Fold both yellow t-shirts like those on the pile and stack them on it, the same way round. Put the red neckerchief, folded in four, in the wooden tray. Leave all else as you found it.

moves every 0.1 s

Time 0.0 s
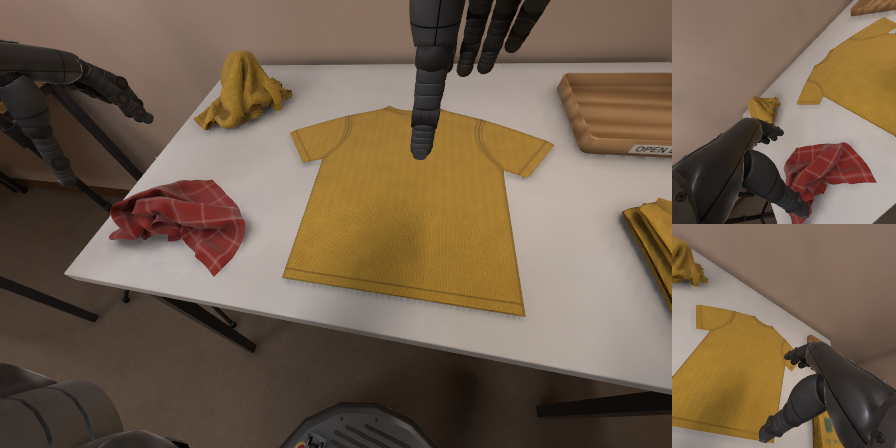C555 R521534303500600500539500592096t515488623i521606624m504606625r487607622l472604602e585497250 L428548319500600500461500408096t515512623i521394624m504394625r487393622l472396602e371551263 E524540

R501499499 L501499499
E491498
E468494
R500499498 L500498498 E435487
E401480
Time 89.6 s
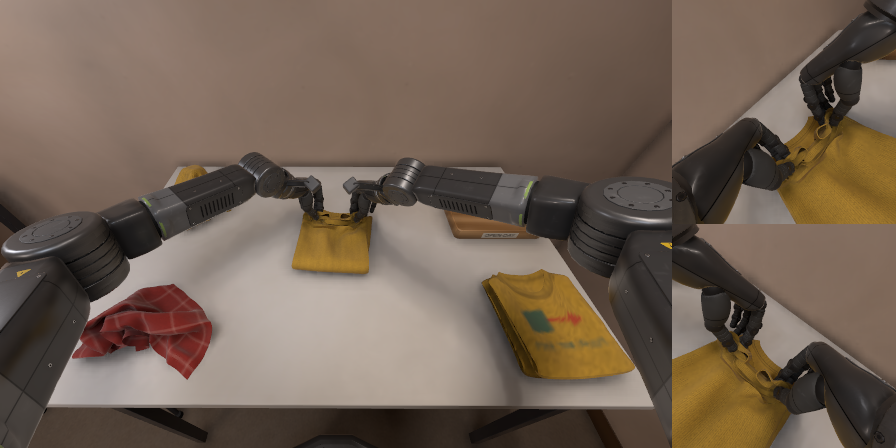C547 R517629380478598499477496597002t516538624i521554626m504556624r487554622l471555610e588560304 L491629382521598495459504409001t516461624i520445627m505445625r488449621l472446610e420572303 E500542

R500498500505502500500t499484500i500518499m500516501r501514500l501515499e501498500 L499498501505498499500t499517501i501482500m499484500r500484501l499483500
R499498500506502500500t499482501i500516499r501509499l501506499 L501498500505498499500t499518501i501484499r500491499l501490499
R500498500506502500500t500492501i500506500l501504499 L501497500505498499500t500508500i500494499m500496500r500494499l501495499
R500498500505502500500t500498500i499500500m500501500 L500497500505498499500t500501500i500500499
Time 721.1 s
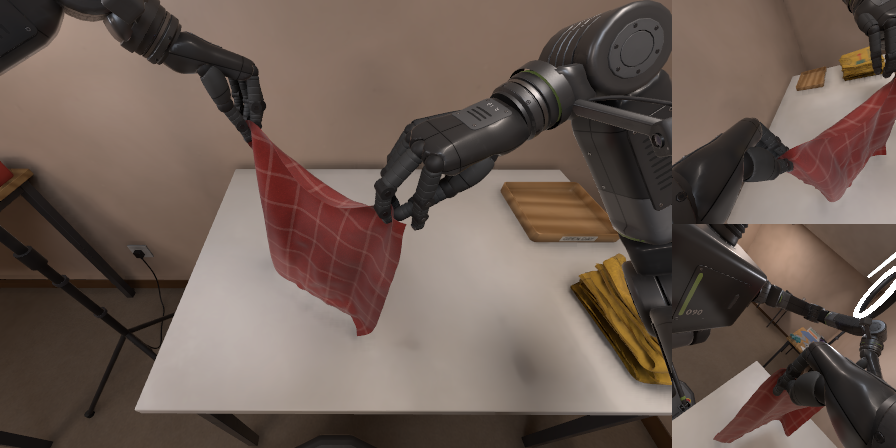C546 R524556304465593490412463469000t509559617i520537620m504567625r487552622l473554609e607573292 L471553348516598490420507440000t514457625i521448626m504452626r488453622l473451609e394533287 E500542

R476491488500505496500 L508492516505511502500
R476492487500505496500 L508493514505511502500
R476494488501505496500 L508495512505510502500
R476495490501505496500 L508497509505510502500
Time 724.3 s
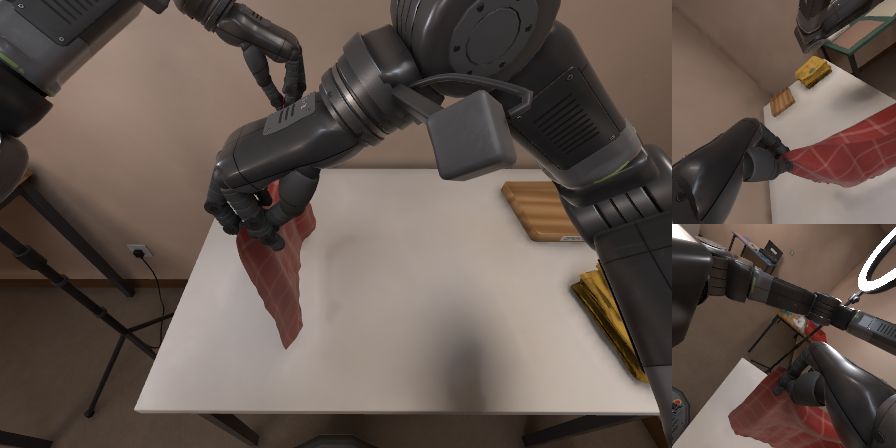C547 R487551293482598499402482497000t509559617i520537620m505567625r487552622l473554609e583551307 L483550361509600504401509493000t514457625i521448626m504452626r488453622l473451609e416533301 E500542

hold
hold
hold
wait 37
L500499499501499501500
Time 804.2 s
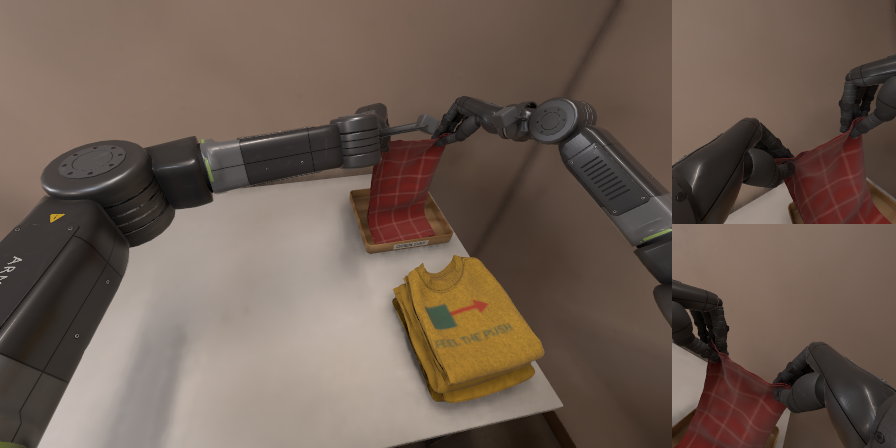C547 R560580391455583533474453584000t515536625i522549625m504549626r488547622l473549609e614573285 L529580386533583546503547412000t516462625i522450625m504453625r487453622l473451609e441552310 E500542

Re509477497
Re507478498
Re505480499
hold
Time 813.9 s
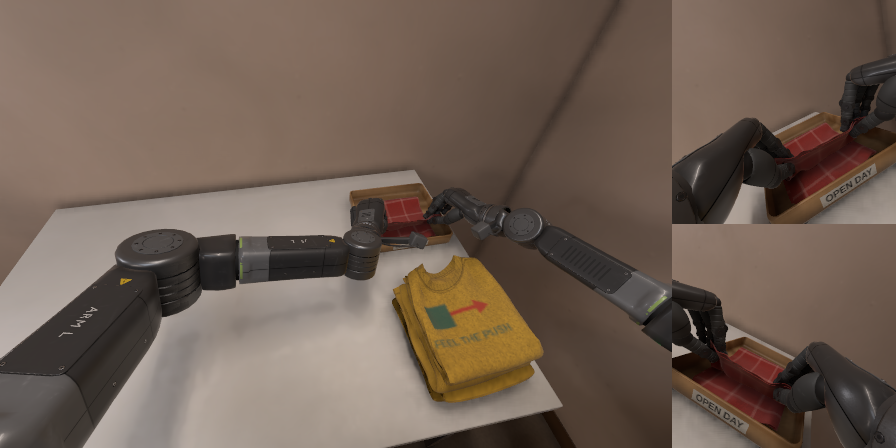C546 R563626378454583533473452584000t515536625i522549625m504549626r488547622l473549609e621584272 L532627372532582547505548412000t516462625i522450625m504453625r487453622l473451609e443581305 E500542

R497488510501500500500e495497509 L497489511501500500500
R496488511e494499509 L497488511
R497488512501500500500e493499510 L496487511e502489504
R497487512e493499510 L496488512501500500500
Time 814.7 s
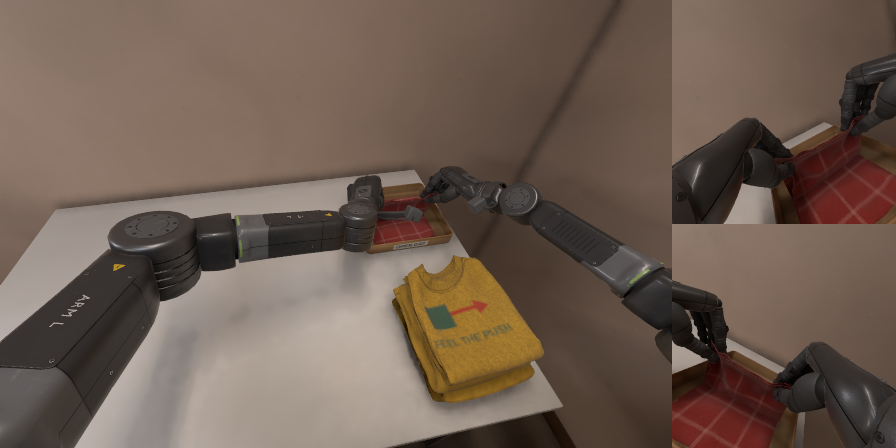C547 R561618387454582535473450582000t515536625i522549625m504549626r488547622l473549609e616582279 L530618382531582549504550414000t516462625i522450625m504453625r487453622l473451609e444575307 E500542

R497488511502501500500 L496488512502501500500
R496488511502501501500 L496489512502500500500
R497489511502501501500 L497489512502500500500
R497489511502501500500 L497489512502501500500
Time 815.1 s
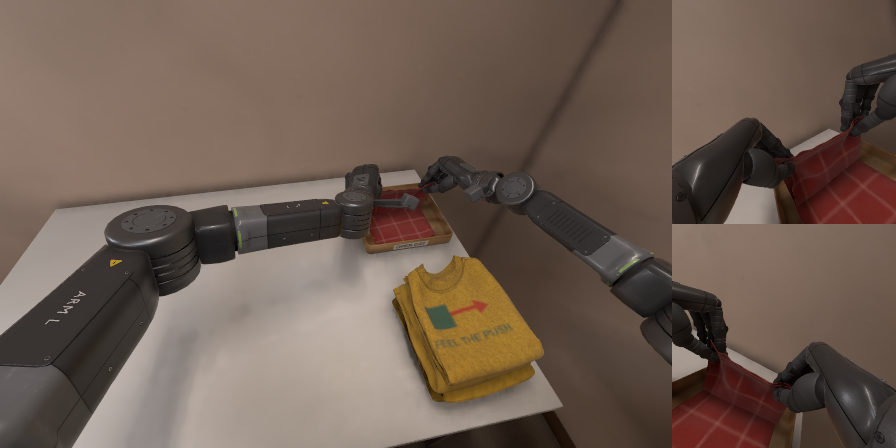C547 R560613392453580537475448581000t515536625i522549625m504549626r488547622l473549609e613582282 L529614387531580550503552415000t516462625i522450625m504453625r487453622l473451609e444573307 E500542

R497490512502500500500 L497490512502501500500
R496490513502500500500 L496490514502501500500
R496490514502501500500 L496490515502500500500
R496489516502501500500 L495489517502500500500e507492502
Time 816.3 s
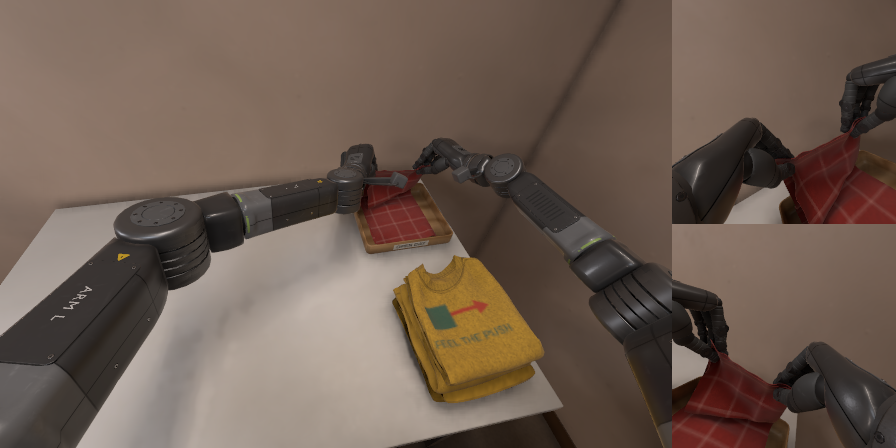C547 R558609405454578543478443579000t515536625i522549625m504548626r488547622l473549609e604583290 L527609400532578554500557418000t516462625i522450625m504453625r487453622l473451609e448571308 E500542

R501509487499500499500 L501510487
R501508486498500499500 L501508486498500500500
R501506485e512497492 L501507485e497502500
R502506484498500500500 L501506484498500499500e497501500
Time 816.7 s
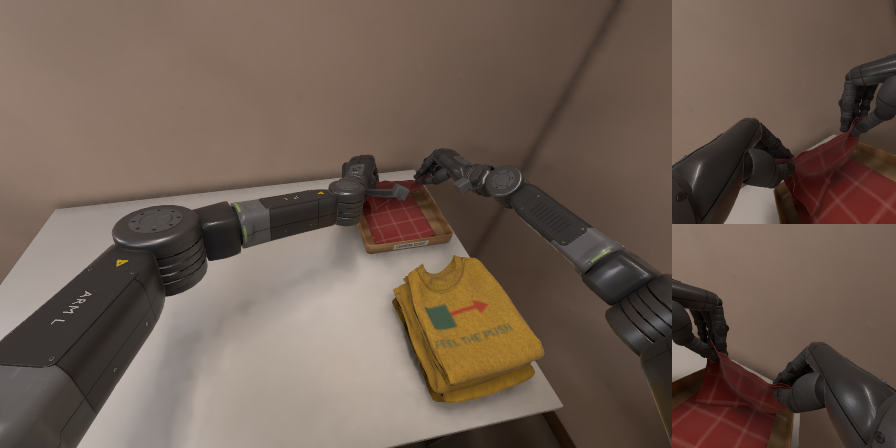C547 R559613399455579542477445580000t515536625i522549625m504548626r488547622l473549609e608584286 L528614395533579552500555417000t516462625i522450625m504453625r487453622l473451609e446573307 E500542

R502506484498500500500 L502506484498500499500
R502506484498500500500 L502507484
R501507484 L501508485498500500500
R501507485498500500500 L501507486
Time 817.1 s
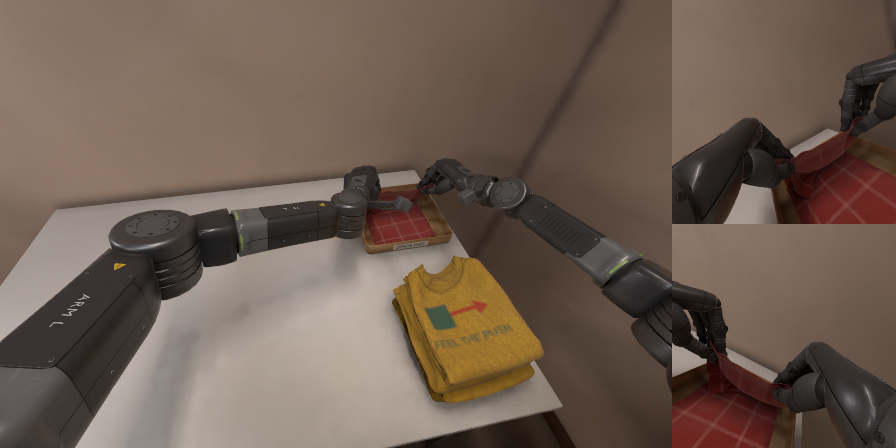C546 R560617394455580540477446581000t515536625i522549625m504548626r488547622l473549609e613583282 L529617389533580550500553415000t516462625i522450625m504453625r487453622l473451609e444575307 E500542

R501508485 L502507486498500500500
R501507486499500499500 L502508485
R502508485498500499500 L501509485498500500500
R501507486 L501509486e499504499
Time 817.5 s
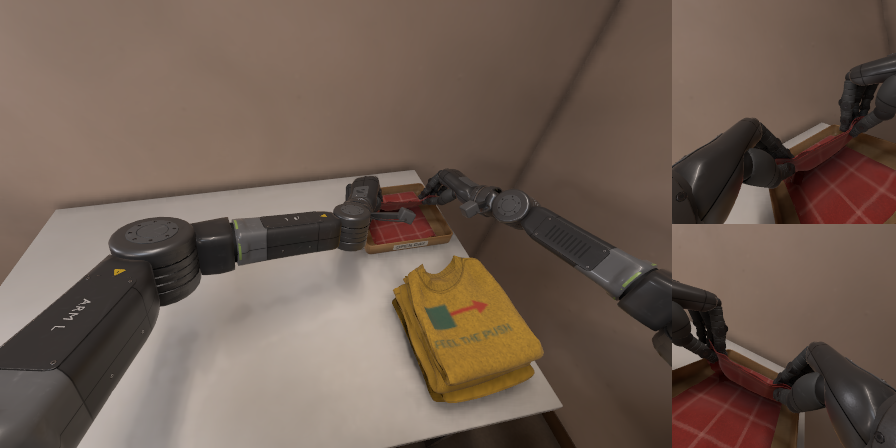C546 R561620388455581538477449583000t515536625i522549625m504548626r488547622l473549609e616582278 L530621384533581548500551414000t516462625i522450625m504453625r487453622l473451609e443578306 E500542

R501508486 L501508487e500503499
R501509486499499500500 L501509487499500500500
R501509487 L501510487
R501508488499500500500 L501509488499500499500
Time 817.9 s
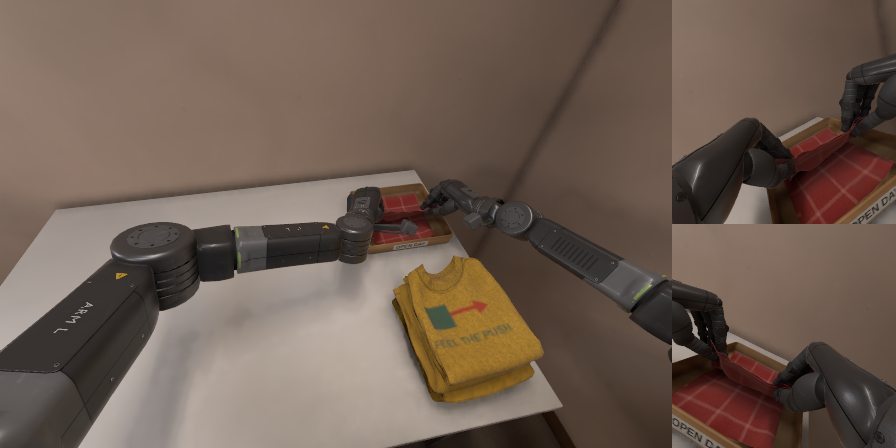C546 R562624383455582537477450583000t515536625i522549625m504548626r488547622l473549609e619584275 L530624379533582547500550413000t516462625i522450625m504453625r487453622l473451609e443580305 E500542

R501507490 L501507490
R500505492 L500505492
R500504494 L500505494
hold
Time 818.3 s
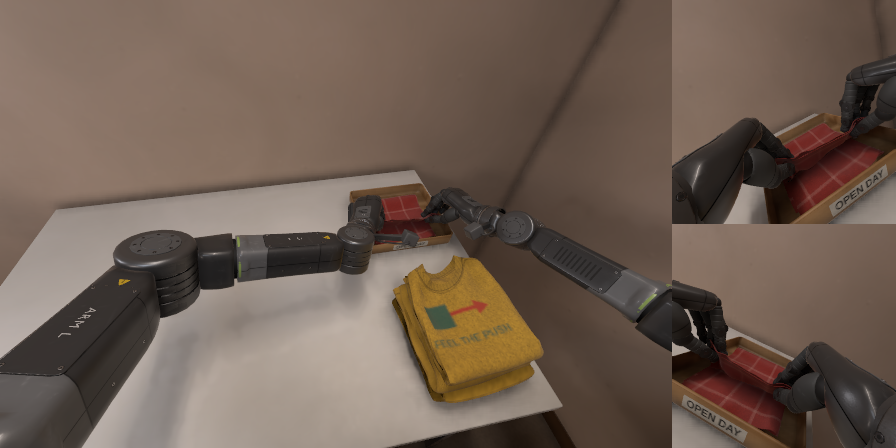C546 R562628380455582536477450584000t515536625i522549625m504548626r488547622l473549609e620584273 L531628376534582547501550413000t516462625i522450625m504453625r487453622l473451609e442582305 E500542

R499499498
L499498499
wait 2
Rt502516494i498493497m500496497r500502500l499502500 Lt501484494i498507497m500502498r500498500l499498500
Rt501506497i499503500m500505499r499508500l499507501 Lt500495498i499497500m499493500r500492500l499493501
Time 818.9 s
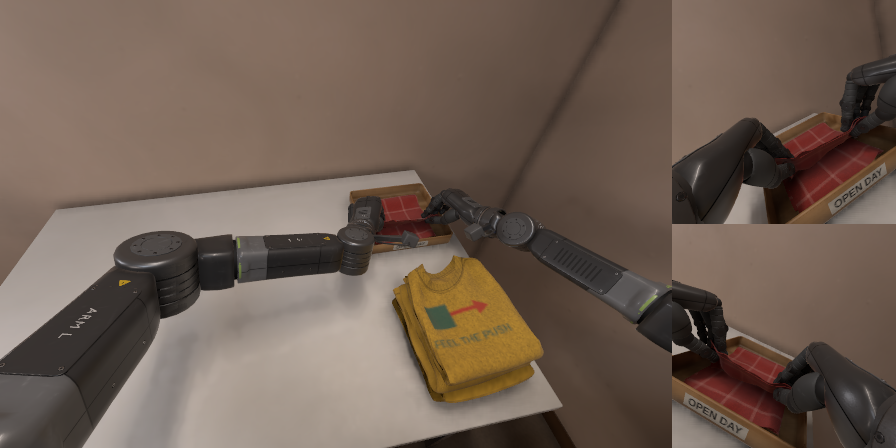C546 R562628380455582536477450584000t514537625i522550625m504549626r488547622l472550609e620584273 L531628376534582547501550413000t515462625i522450625m504453625r487452622l472450609e442582304 E500542

R499498498t501494499i500514501m500516500r499518500l499517500 L499498498t500507499i499486500m499481501r499482500l500486501
Rt501489500i500517501m500520501r500519500l500519500 Lt500511500i499487500m500485501r500481500l500482500
Rt500487501i499518500m500514500r501513500 Lt500513500i500483499m500486500r500487500l500488499
Rt500493500i499508499r501506500l501507499 Lt500507500i500490499r501494500l501494499
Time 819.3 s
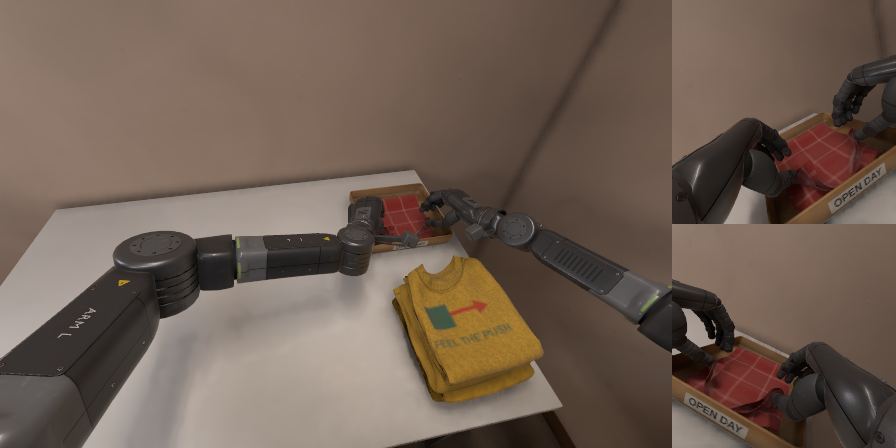C546 R562628379455582536477450584023t515529624i521566626m504567626r487566622l472568610e620584272 L531628375534582547501550413020t515471625i521437625m504436626r487434622l472434610e442582304 E500542

Li500495500l500496500
Ri500499500 Lm500499500
hold
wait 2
R499498498 L500499498
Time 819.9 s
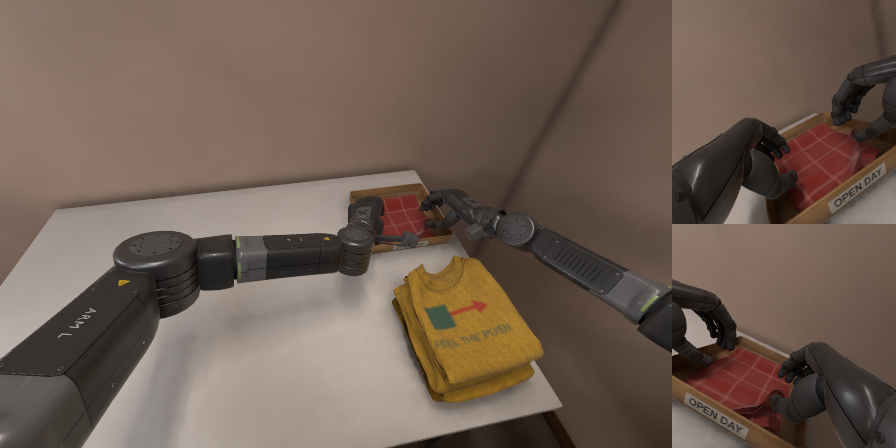C546 R562628379455582536477450584027t515526624i521568626m504568625r488568622l473570609e620584272 L531628375534582547501550413027t515474624i521432625m504433625r488432622l472430610e442582304 E500542

hold
hold
R499498498 L499498498
hold
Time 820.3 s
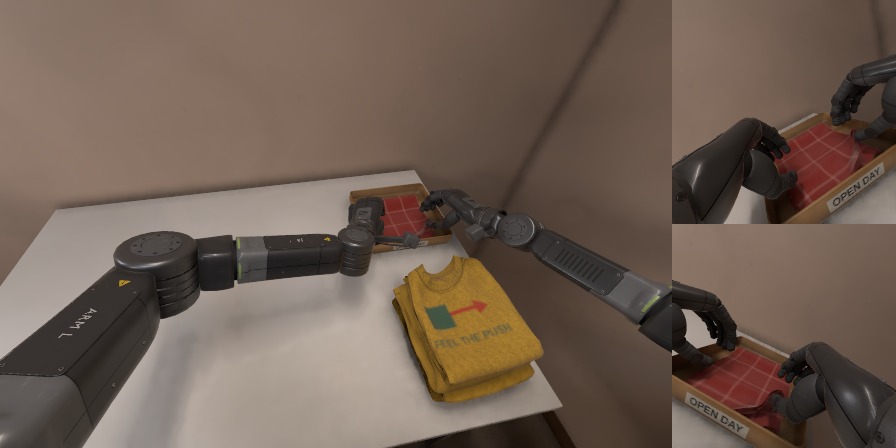C546 R562628379455582536477450584027t515526624i521568626m504568625r488568622l473570609e621584272 L531628375534582547501550413027t515474624i521432625m504433625r488432622l472430610e442582304 E500542

hold
hold
R499498497499500500500 L499498498499500500500
R499497495 L500498496
R500496493499500499500 L500497493499500500500
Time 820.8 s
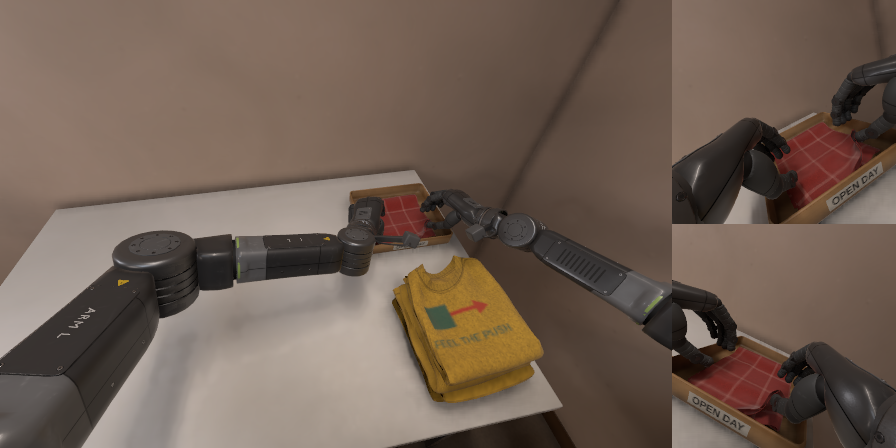C546 R562628378455582536477451584027t515526624i521568626m504568625r488568622l473570609e621583272 L531628374534582546501549413026t515474624i521432625m504433625r488432622l472430610e442582304 E500542

R501497491498500499500 L501497490498500500500
R501495490498500499500e507486499 L501496490e499496502
R500494489497500500500e507485499 L501495490498500499500e499495502
R500492489497500500500e508484497 L501493490497500499500
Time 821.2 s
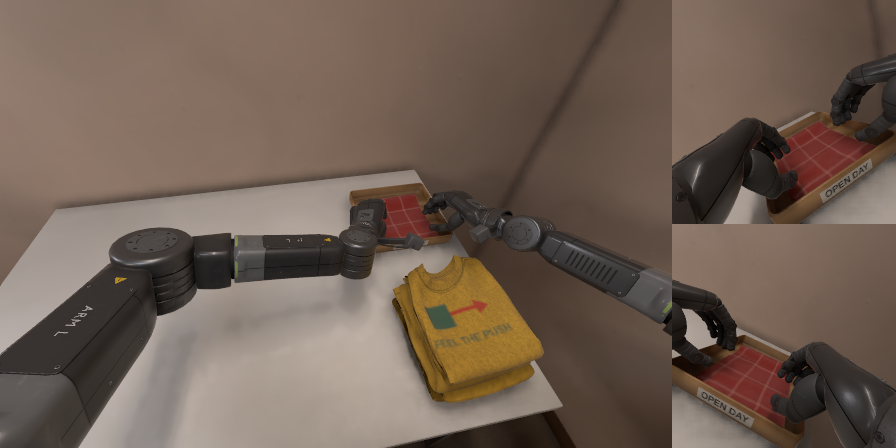C547 R563626375456583533477454586027t515526624i521568626m504568625r488568622l473570609e624577271 L532627371534583544501547412026t515474624i521432625m504433625r488432622l472430610e441581305 E500542

R500492490497500500500e506487498 L501492489497500500500
R500490491498500499500e506487498 L501490490497500500500
R500489491498500499500e505488498 L500489492497500500500
R500488493497500499500e504490498 L500488494497500499500
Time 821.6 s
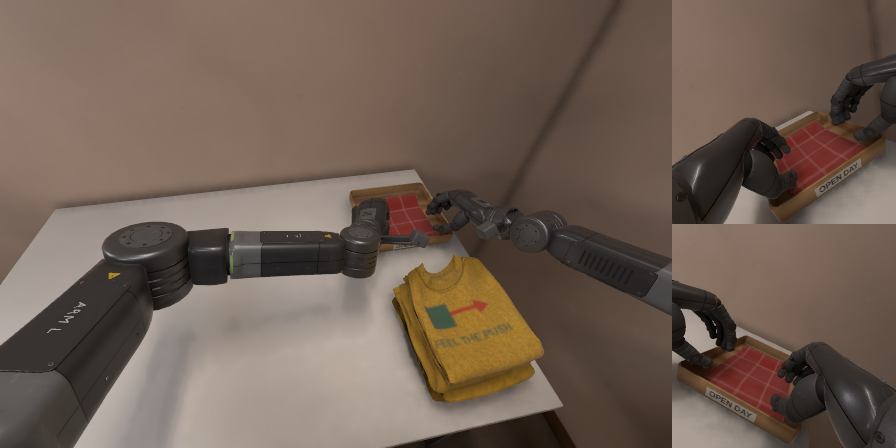C547 R564623372456584531477456587027t515526624i521568626m504568625r488568622l473570609e627572270 L533624367534585541501543410026t515474624i521432625m504433625r488432622l472430610e440579306 E500542

R499488495497500500500e503492498 L500488495498500499500
R499488496497499500500 L500489496497500500500
R499488496497499500500 L499488497497500500500
R498486497498499499500 L499487498497500500500
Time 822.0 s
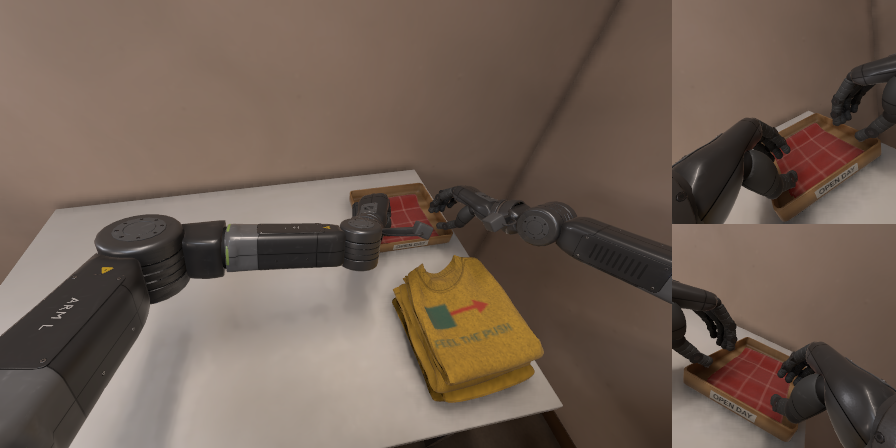C547 R564620370456586527476460589027t515526624i521568626m504568625r488568622l473570609e628569269 L533620365534586538501540408026t515474624i521432625m504433625r488432622l472430610e440576306 E500542

R498486498498500499500 L499487498498500499500
R499487498497500499500 L500487498498500499500
R499488499 L500489498498499500500
R498491499 L499491499
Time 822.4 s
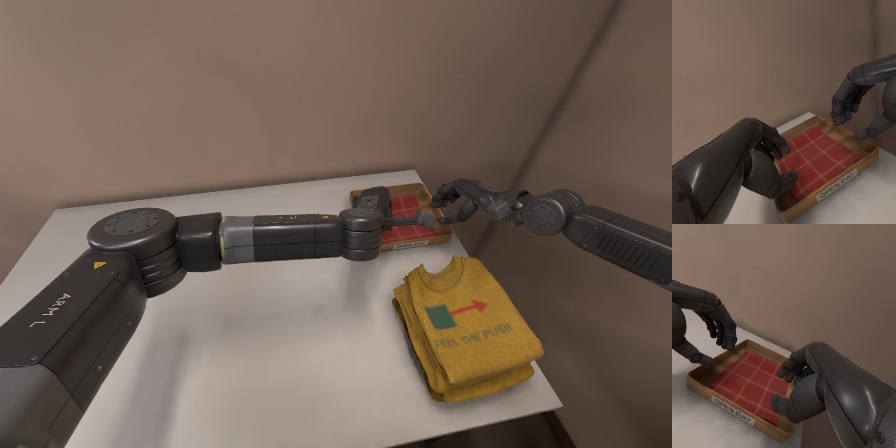C547 R564615369457587524475464590027t515526624i521568626m504568625r488568622l473570609e628567269 L533615365535587535502536407026t515474624i521432625m504433625r488432622l472430610e439574307 E500542

R498493499499500500500 L499493499499500500500
R499495499
hold
hold
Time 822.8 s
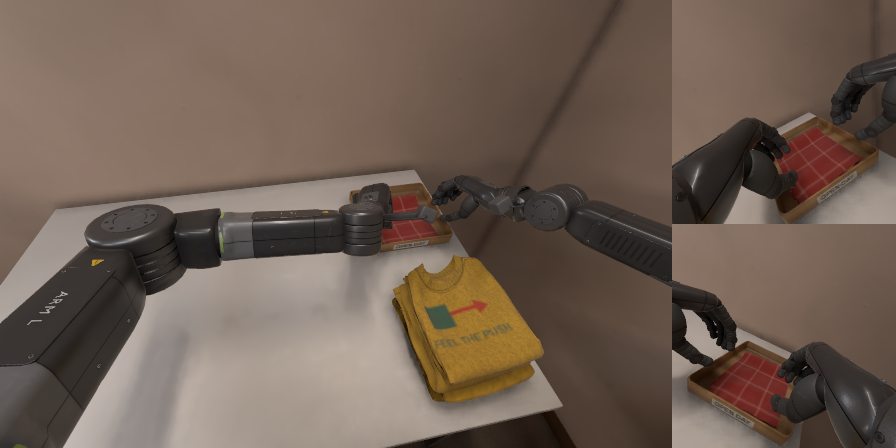C547 R564613369457587523475465590027t515526624i521568626m504568625r488568622l473570609e628566269 L533613365535587534502535406026t515474624i521432625m504433625r488432622l472430610e439573307 E500542

hold
hold
L500499499
R498499499
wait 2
R499499499
hold
R499498499t500497501i500503500m500503500r500503500l500503500 L499498499t500503500i500497500m500497500r500497500l500497500
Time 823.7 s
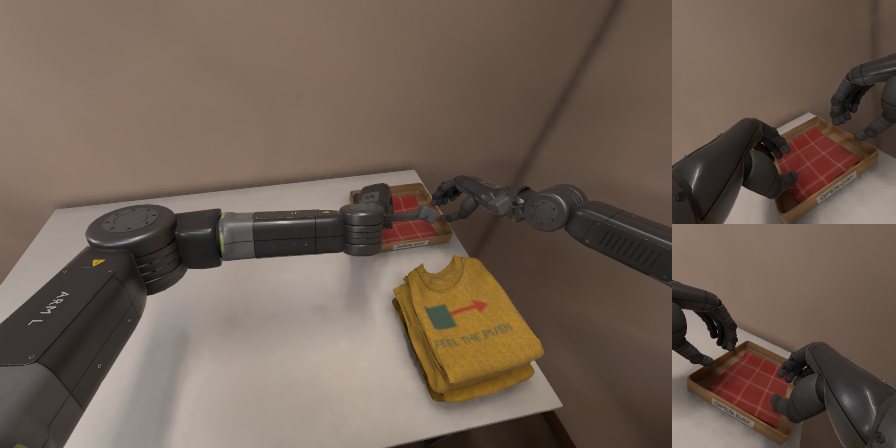C547 R564613369457587522475465590027t515526624i521568626m504568625r488568622l473570609e628566270 L533613365535587534502535406026t515474624i521432625m504433625r488432622l472430610e439573307 E500542

R499494499t500491501i500508500m500508500r500509500l500508500 L497495499t500509500i500492500m500491500r500491500l500492500
R499489499499501499500t500486500i500514500m500513500r500512500l500512500 L494490498499501500500t500514500i500487500m500486500r500488500l500487500
R499483498498502498500t500483500i500517500m500517500r500513500l500516500 L490484496498501501500t500517500i500484500m500483500r500487500l500484499e491486502
R498478498498503498500t500482500i500518500m500518500r500516500l500513499 L487480495497502502500t500518500i500482500m500483500r500484500l500483497e488482502
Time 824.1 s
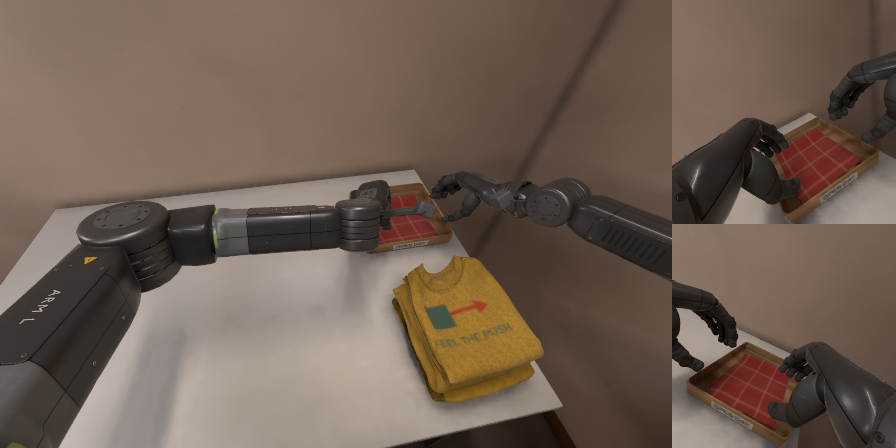C547 R564610369458588522476466591053t515514625i521581626m504581626r488579622l473583609e629565269 L531610364535588532501534406052t515486624i521420626m504419626r488420622l472417610e437570307 E500542

R499473497498503497500t500481500i500518500m500518500r500518500l500512497 L484476494497502502500t500518500i500482500m500483500r500482500l500485496e485480502
R499471496497503497500t500482499i500517499m500518500r500520499l500512496 L483474493496502502500t500518499i500482499m500482499r500483499l500486494
R499471495496504497500t500486498i500513498m500514499r500516499l500511496 L481473493496502502500t500515499i500487499m500485500r500486499l500490495
R499472495496504497500 L480475493496502502500i500493499l500494497
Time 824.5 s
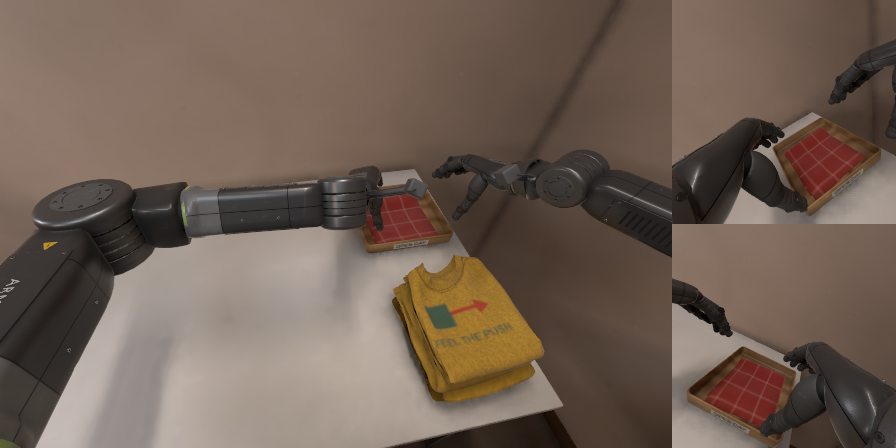C547 R564599368462591520480471593096t515491624i521604625m504603626r488603622l472599605e629560269 L525600362533591527498529404096t515508624i521396625m504397625r488400622l473400605e430562308 E500542

R499475495497503496500l499505497 L479477492496503502500r500494500
R499476495497503497500 L479479492496503503500t500501500i500499500
R499478494497503497500l499503498e500488501 L478481492497502503500r500498500e481482495
R499479492497502497500 L477483491497501502500
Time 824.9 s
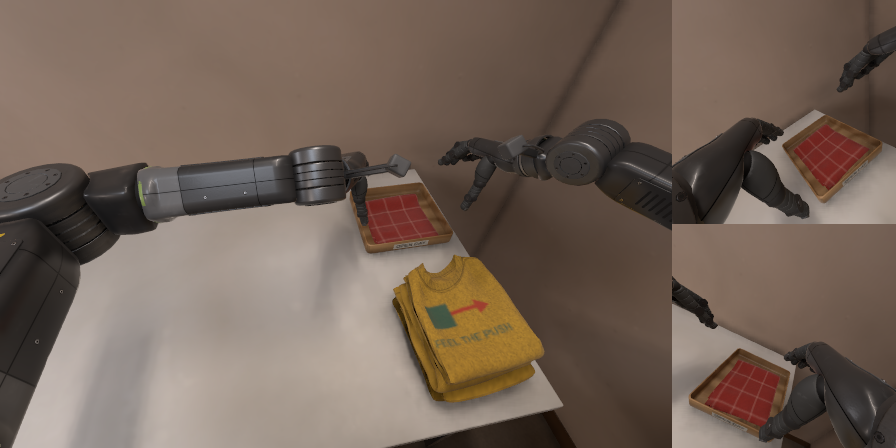C547 R565590366467593518483476596096t515488623i521604625m504606625r488606621l472601604e630556270 L517593359530593521494524403096t515512623i521395624m504393626r488394621l472396602e422556306 E500542

R499480491497502497500 L476483491497501502500
R498481491497502498500 L476484490497502502500
R498481490498502498500 L476484491498502502500
R498481489497502498500 L475485490498501502500
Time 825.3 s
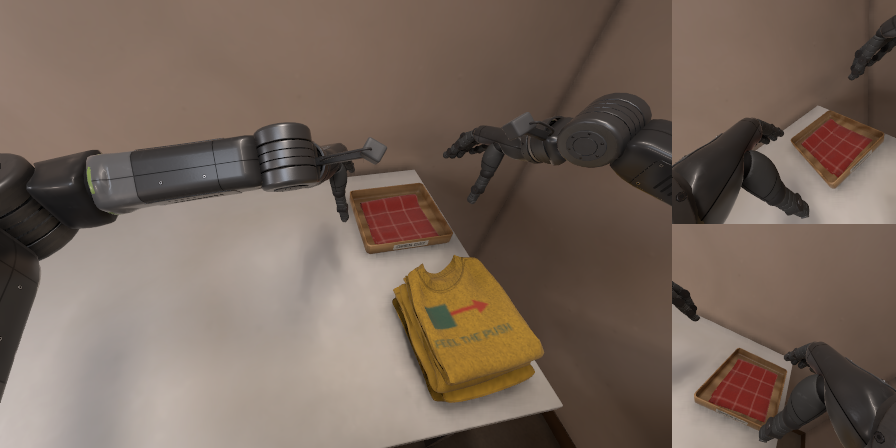C547 R565583363471594515485480597096t515488623i521604625m504606625r488606621l472601604e630553270 L507587355528594518491521403096t515512623i521396625m504393626r488393621l472396602e414552303 E500542

R498481488497502497500 L475485490498501502500
R498482487497501497500 L475485489498501503500e480487489
R497483486498501498500 L473486490497501503500
R497484484497502498500 L473486489497502502500
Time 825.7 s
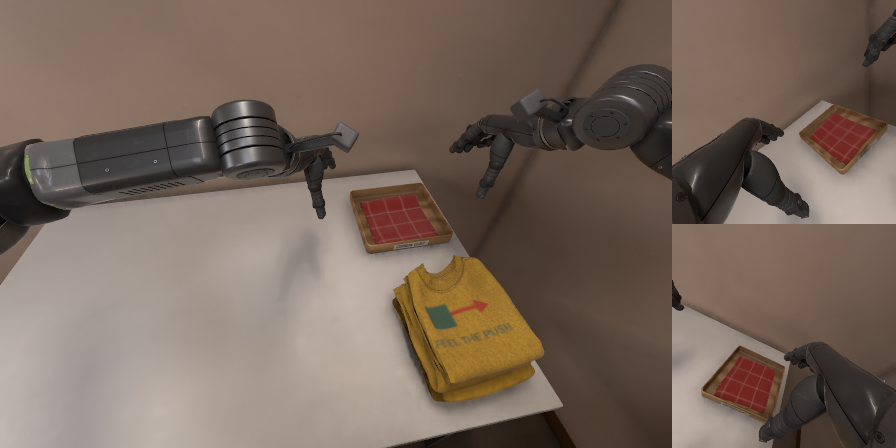C547 R565577359474596512486484598096t515488623i521604625m504606625r488606621l472601604e630550269 L499582352526595515489518402096t515512623i521396625m504393626r488393621l472396602e406547298 E500542

R497484483497502498500 L471487489497502502500
R497485483497502497500 L471488489498501502500
R497487482497502497500 L471490489498501502500
R496488481497502497500 L471490488498502502500
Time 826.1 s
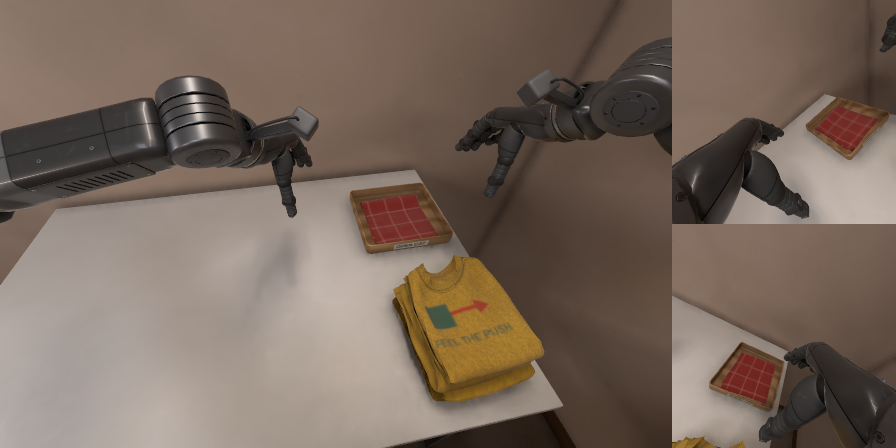C546 R564571351478597509489489599096t515488623i521604625m504606625r488606621l472601604e631547268 L486577347523597511487514402096t515512623i521396625m504393626r488393621l472396602e397545292 E500542

R496488480497502498500 L470491488498502502500e479493480
R496489480497501498500 L470492488498501502500
R496491481498501498500 L471494489498501502500
R497494483498501498500e501493497 L474495490498501502500
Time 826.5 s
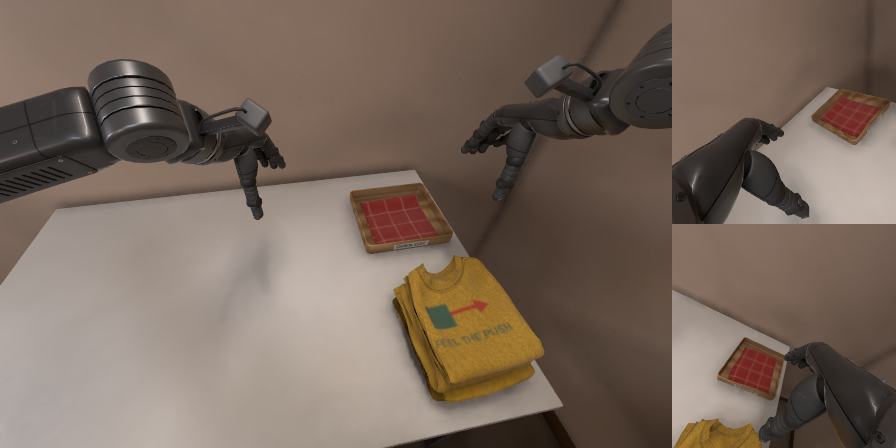C546 R563567344481598506491492599096t515488623i521604625m504606625r488606621l472601604e631545267 L474574342520598508484511402096t515512623i521396625m504393626r488393621l472396602e388544284 E500542

R498495487498501499500 L481497492498501502500
R498496490498501499500 L487498494
R499498494 L493499496
hold
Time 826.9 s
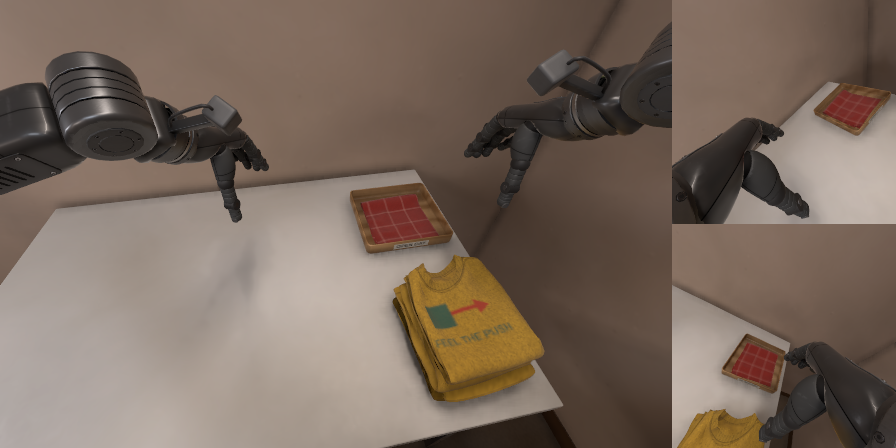C546 R562565339483598504492495600096t515488623i521604625m504606625r488606621l472601604e632543266 L468573340519598506483509402096t515512623i521396625m504393626r488393621l472396602e384544279 E500542

hold
hold
hold
hold
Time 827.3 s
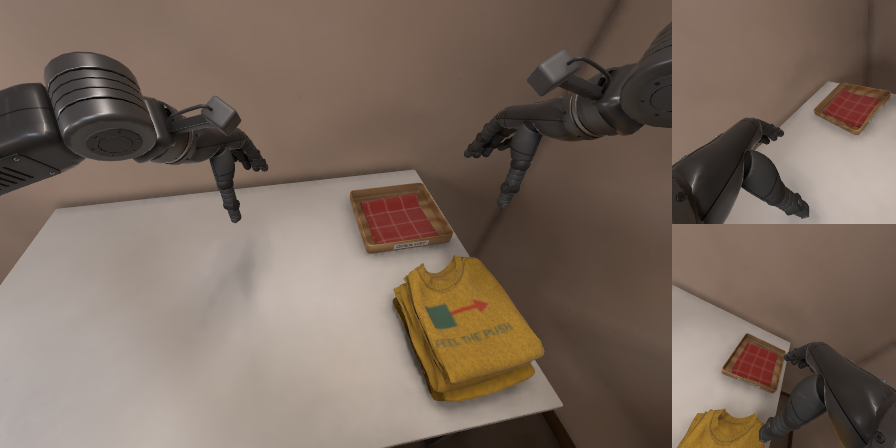C546 R562566339483598504492495600096t515488623i521604625m504606625r488606621l472602604e632543266 L468573340519598506483509402096t515512623i521396625m504393626r488393621l472396602e384544279 E500542

hold
hold
hold
